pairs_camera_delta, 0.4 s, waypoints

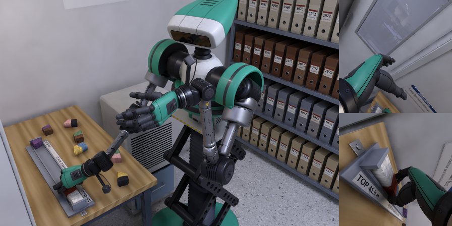R -417 300 1252, -46 41 79, -79 22 -58, 48, tips 16 15 124, 24 78 126, 7 78 125, -10 42 58, -22 41 52. L -114 -18 834, -97 1 23, 18 -57 80, 96, tips 15 12 123, 21 -106 124, 4 -106 125, -13 -107 122, -28 -104 102. Base. Camera 924, -1 -86 -51

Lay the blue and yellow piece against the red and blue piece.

R: position x=-1 y=-48 z=-12 rotation rx=-0.5 ry=-3.0 rz=-2.5 grip=+20 thumb thumb_x=-1 thumb_y=-10 thumb_z=+0 index index_x=+0 index_y=+10 index_z=+0 middle middle_x=+0 middle_y=+10 middle_z=+0 ring ring_x=+0 ring_y=-1 ring_z=+7 little little_x=+1 little_y=-2 little_z=+5 | L: position x=+0 y=+0 z=+0 | base forward=+0 left=+0 turn_left=+0.0
